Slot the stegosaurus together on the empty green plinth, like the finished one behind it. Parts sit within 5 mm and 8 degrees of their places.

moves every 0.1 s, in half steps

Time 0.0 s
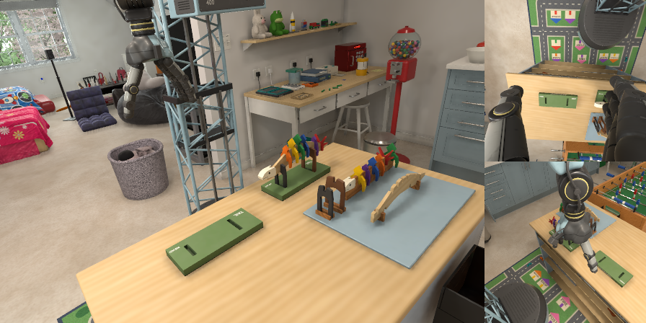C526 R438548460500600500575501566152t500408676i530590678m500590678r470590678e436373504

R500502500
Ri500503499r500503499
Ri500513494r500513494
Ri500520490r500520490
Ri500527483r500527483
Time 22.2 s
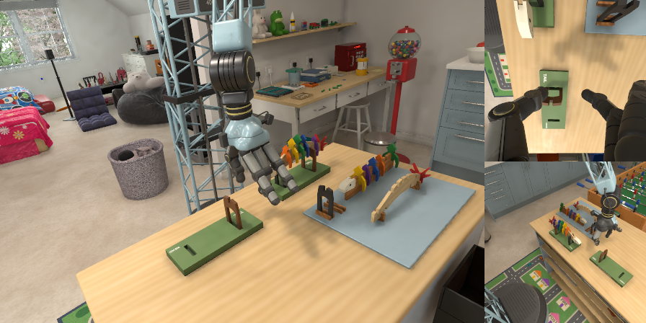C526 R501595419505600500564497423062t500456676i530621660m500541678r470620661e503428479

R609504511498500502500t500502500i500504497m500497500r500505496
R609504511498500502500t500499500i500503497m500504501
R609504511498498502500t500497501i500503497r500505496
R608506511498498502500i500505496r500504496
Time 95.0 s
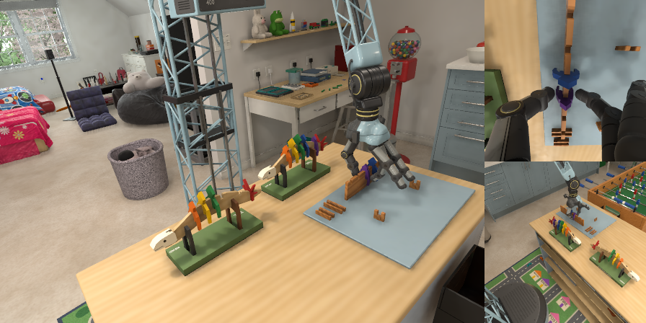C526 R586618456503600496565495424037t500468676i530620661m500528678r470625656e560451514

hold
Rt500505500m500495500
Rt500505499i500505496m500493498r500499501
Rt500514495i500502498m500478491r500494505
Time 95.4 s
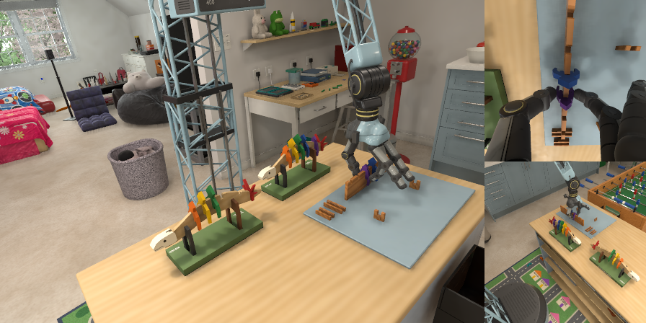C526 R586618456503600496565495424030t500472676i530620661m500525678r470625657e560451514

R500500498t500523491i500497502m500465484r500493506
R500488500t500522491i500493505m500468485r500492506
R500472500i500494505m500468487r500492506e507468509
R500444500t500521492i500497502m500469487r500492506
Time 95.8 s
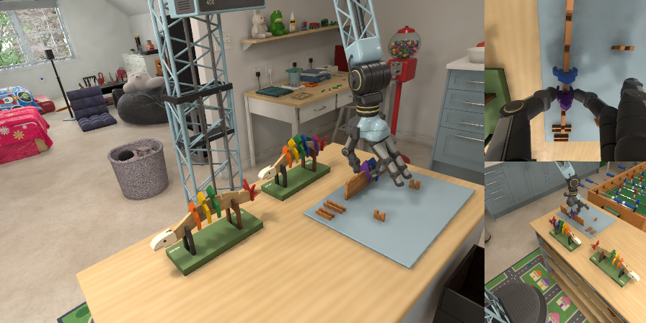C526 R586613456503600496565495424027t500473675i530610669m500524677r470615665e560448515

R492424497t500520493i500499501r500492505
R463424487m500469487r500492505
R431438476i500497502m500470487r500492505
R409458469t500519493i500498501r500492505
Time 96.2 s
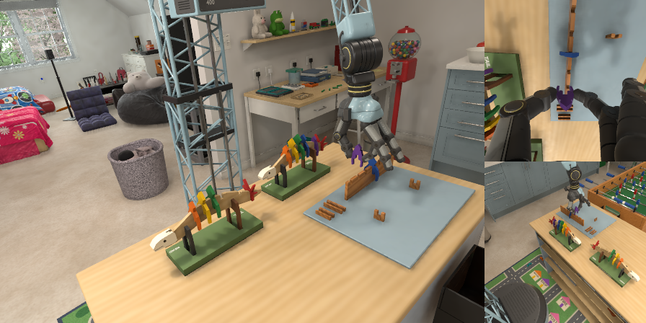C526 R576598453504600496565494424027t500473675i530608670m500524677r470605671e556432512

R402474466r500492505
R398484465i500498501r500492504
R398486465502502502500i500496502e441472457
R398486465e443474462
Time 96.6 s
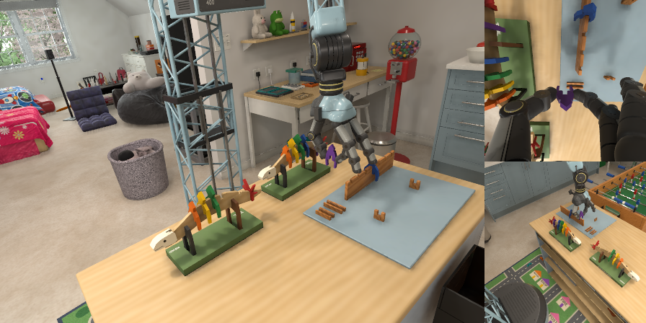C526 R555594445503600496565495424027t500473675i530604672m500524677r470596676e543424502

R400486466i500496502r500498501e437472461
R398486463i500496502e433474460
R398488465i500496502e431478462
R398488467502502500500i500496502e432480466
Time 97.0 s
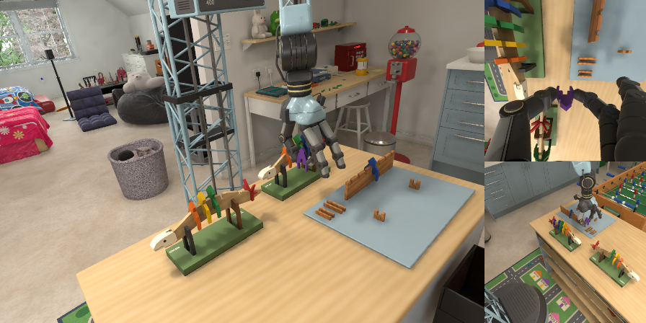C526 R533591438503600497564496424027t500473675i530600674m500524677r470595676e528420493

R400486466
R398486463i500497501
R398486465
R398488465i500497501
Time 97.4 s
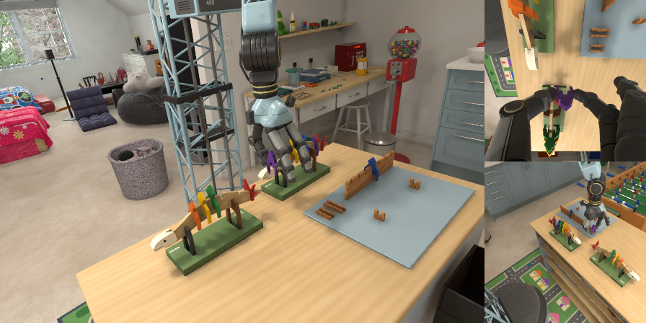C526 R511587430503600497564496423027t500473675i530596676m500524677r470595676e512417486

R400494466
R406512467
R417530472500502502500
R446546482
